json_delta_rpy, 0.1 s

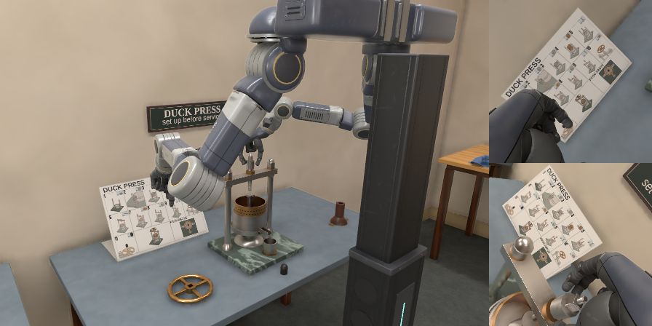R 507 -82 355, 0 -1 -100, 87 50 0, 37, tips 15 21 125, 24 73 126, 6 73 126, -10 41 63, -22 39 58. L 499 262 288, 0 0 -100, -95 30 0, 31, tips 15 -15 124, 15 -78 125, 7 -44 74, -10 -40 66, -21 -40 59. Base. Camera -518 770 740, 75 -60 -28, -62 -78 2

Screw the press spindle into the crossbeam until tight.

{"right": {"position": {"x": -0.1, "y": -0.3, "z": -0.8}, "rotation": {"roll": 0.0, "pitch": 0.1, "yaw": 9.9}, "little": {"little_x": 0.0, "little_y": 0.4, "little_z": 1.0}}, "left": {"grip": 0.33}}
